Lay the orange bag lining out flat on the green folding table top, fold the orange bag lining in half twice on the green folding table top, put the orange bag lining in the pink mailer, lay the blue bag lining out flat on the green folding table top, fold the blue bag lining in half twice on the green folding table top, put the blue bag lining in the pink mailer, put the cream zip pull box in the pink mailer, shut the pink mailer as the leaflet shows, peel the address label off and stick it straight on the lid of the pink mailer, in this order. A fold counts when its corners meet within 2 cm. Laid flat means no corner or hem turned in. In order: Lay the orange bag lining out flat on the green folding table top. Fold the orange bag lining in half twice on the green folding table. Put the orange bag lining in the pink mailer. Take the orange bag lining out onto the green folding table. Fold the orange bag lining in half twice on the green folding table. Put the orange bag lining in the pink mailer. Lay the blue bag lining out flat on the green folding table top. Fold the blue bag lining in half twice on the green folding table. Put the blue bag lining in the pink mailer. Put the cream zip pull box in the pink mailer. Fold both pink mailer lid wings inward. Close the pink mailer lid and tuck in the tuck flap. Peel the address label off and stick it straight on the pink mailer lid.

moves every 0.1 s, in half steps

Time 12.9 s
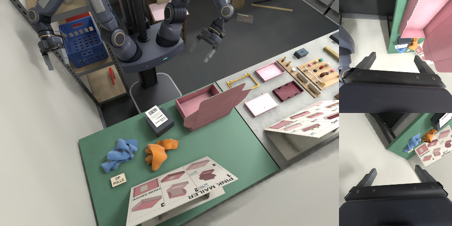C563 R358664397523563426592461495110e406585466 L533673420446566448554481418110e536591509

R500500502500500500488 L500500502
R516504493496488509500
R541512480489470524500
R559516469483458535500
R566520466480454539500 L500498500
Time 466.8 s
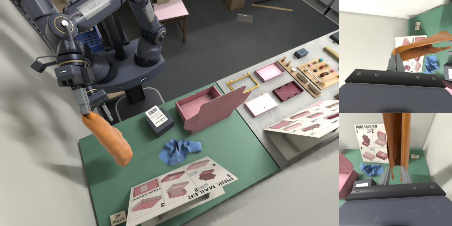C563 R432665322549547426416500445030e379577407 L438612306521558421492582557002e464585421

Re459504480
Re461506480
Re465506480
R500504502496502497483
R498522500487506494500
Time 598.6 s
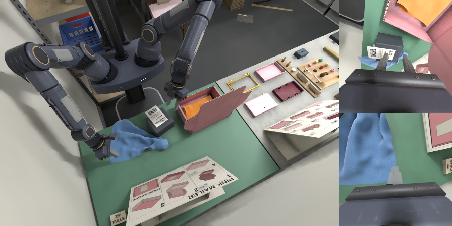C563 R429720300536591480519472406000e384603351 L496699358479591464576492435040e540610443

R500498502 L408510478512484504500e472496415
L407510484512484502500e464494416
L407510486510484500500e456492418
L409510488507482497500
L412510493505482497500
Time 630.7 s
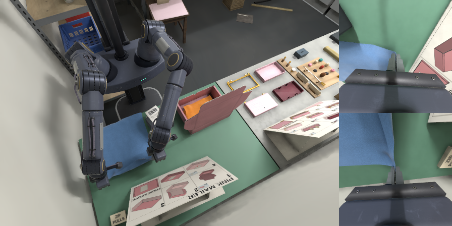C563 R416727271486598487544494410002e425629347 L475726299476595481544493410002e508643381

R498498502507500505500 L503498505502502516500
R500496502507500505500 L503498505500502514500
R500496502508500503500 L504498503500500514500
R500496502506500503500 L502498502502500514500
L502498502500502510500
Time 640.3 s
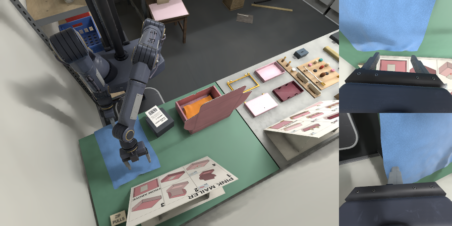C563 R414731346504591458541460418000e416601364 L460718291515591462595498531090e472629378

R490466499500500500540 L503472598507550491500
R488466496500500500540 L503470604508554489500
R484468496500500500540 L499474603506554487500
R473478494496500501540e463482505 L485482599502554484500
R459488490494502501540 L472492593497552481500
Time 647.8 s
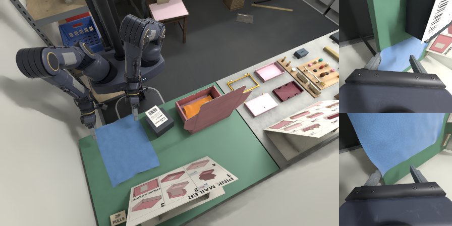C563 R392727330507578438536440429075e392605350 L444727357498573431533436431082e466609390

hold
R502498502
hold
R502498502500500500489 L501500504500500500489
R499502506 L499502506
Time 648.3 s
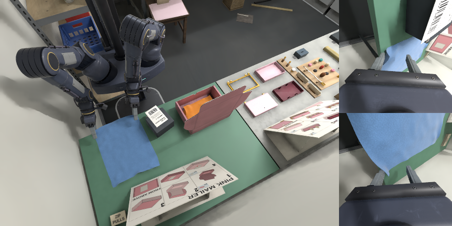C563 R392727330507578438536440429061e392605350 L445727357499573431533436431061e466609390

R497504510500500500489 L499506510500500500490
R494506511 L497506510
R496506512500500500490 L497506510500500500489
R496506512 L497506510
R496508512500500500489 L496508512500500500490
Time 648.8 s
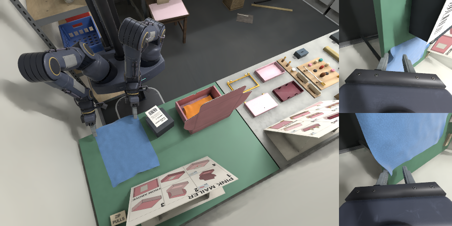C563 R391729332507578438536440429033e392608348 L444729359499573432533436431032e465611389

R497508510 L496508512
R497506510500500500490 L496506512498500500489
R496506512 L497506510
R496506512500500500490 L497508510500500500491
R496506512 L497508510
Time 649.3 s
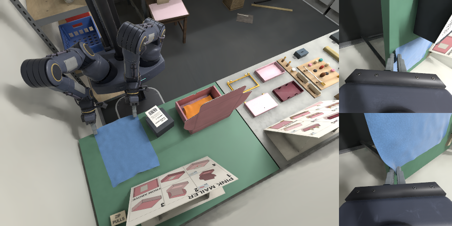C563 R389731335507578438536440428008e392612345 L443731361499573431533436431009e462614387

R497506510 L497506510500500500497
R496506512 L496506512e488508498
R496506512 L497506510500500500507e488508498
L499504508e494506497
Le500504498
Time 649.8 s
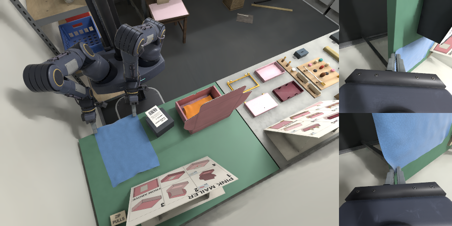C563 R388733336507578438536440428008e392615343 L442733363499573431533436431008e460616387

hold
R500498502498500500495 L500500502500500500492
hold
hold
hold
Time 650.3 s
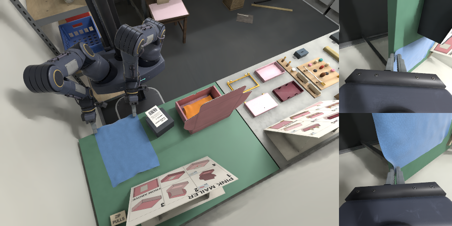C563 R388732336507577437536439429002e392616342 L441733363499573432533436431003e460616386

L502498502
hold
hold
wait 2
Le532512487
Le560524477
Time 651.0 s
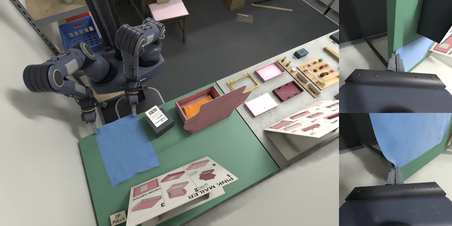C563 R388732336507577437536439429002e392616342 L441732363499572431533435431002e462616386

L502502502e575532475
Le574538477
Le574542479
Le567540482
hold
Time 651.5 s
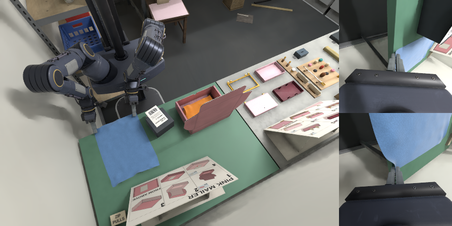C563 R389732336507577437536439429002e392616342 L442732363499573431533435431002e480625380

hold
R499480496506500503500e491452533 L501478496506500503500
R500456490511500506500e481406570 L504456488513498506500
R500436486511500508500e475384599 L506438487517498507500
R498430486511502508500 L506432485517496507500
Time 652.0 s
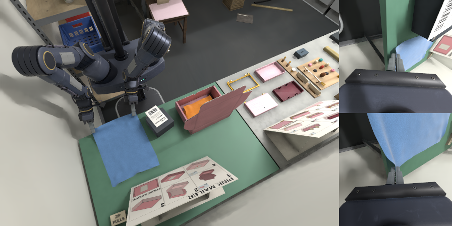C563 R388725334505581441538444426002e388601354 L442725361497577437536441427002e486615387

R498430486511502506500 L504430486517496507500
R500430488511500506500 L504428488515498506500
R501434494511500506500 L503432490513498506500
R503434494512500504500 L503434492511498506500
R505440497512500504500 L503440494509498505500
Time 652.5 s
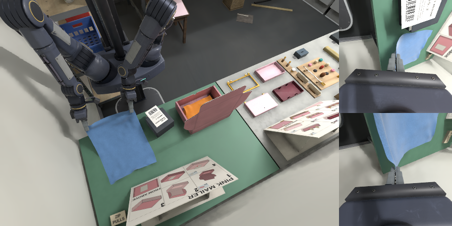C563 R388707331501586450540454421002e384582383 L443708357495585447540453421002e491596406

R505446495510500503500 L503444494508498503500e517470547
R503446494508500503500 L505446495508496503500
R501438494510500503500 L505440495510496503500
R501432496509500505500e566498575 L502434498509498505500
R500430500509500505500e563502568 L500432502511500506500
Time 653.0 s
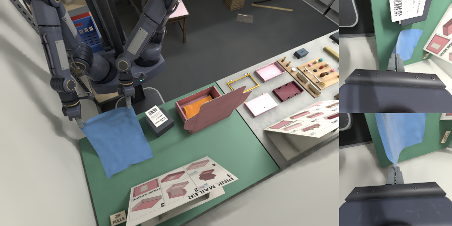C563 R389692329498591458541462417002e396578403 L444692356493588453544461419002e497590418

R499424504509500505500 L499426506511500506500
R495418509511500506500 L495418509511498506500
R492410515513500506500 L492410515511498506500
R489406523513500506500 L490406523513500506500
R488406528513502506500e529514551 L488404528513500506500
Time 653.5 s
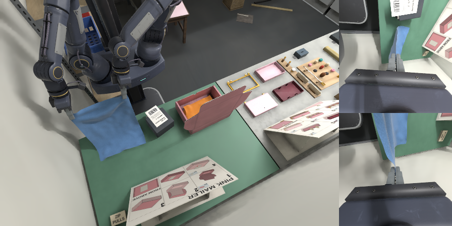C563 R388670332494594466543472414002e405580420 L443671358488592463546472416002e504587429

R485410534513502506500e526514542 L485408534513500506500
R482422538513500508500 L482420538511500506500
R477438545515500508500 L479436543511502508500
R474454551515500506500 L477452547513502508500
R474466551513500506500 L476464551513502508500
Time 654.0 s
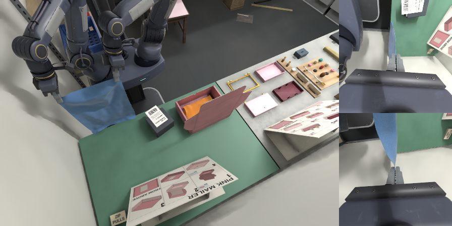C563 R383651342489597477544484411002e409583430 L438651368482595473547484413002e505585438

R477476545511500506500 L479472545511502508500
R486488528 L488486528
hold
hold
hold
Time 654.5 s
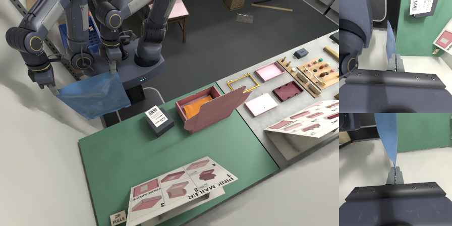C563 R380648348486597482544490411002e410583433 L435648374479595477546490412002e505584441

hold
hold
R500500500502500500500
hold
hold
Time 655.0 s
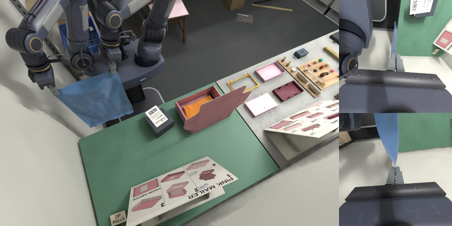C563 R380648348486598483544491411002e410583433 L435648374479595477546490412002e505584441

hold
hold
hold
hold
hold
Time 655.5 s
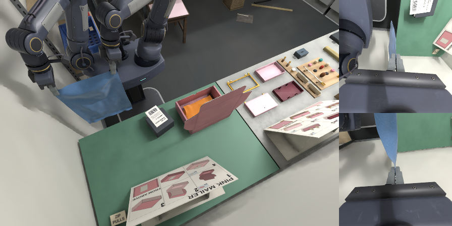C563 R380648348486598483544491411002e410583433 L436648374479595477546490412002e505584441

hold
hold
hold
hold
hold
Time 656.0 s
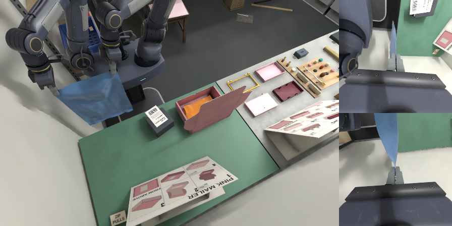C563 R380648348486598483544491411002e410583433 L436648374479595477546490412002e505584441

hold
hold
hold
hold
hold
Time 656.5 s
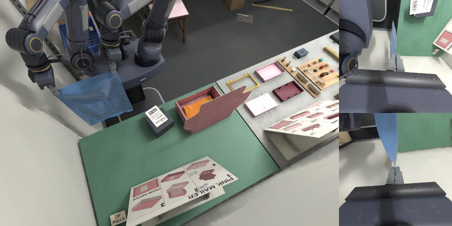C563 R380648348486598483544491411002e410583433 L436648374479595477546489412002e505584441

hold
hold
hold
R497528506 L499528504
R495558507 L497558506
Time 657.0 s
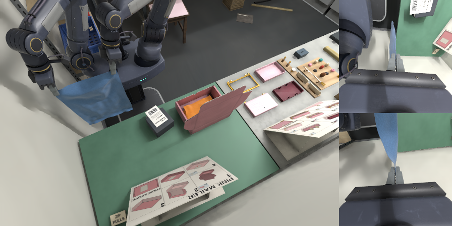C563 R380650348486598483544491411002e410583432 L435650374479595477546489412002e505584440

R493582507 L497582506
R493588505e503496478 L497588506
R495590505 L497590506500500498500
R495592505 L499592504
R498586500498500500500 L500588500
